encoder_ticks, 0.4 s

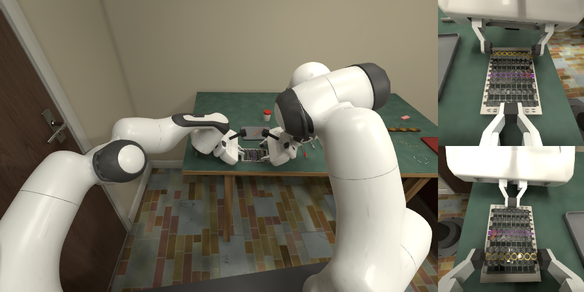R joints 28 35 -38 120 88 71 31, 629 -316 840, 20 76 -62, 98 -19 7, 70. L joints 19 70 33 63 36 38 79, 651 -220 827, -16 -81 -57, -98 19 0, 0. Camera -81 -11 1523, 75 -10 -66, -14 -99 0
2367,2450,1614,3416,3046,2855,2398,70,2260,2847,2428,2767,2458,2485,2943,0

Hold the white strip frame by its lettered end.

2364,2456,1617,3413,3050,2855,2396,58,2262,2851,2426,2763,2456,2485,2945,0
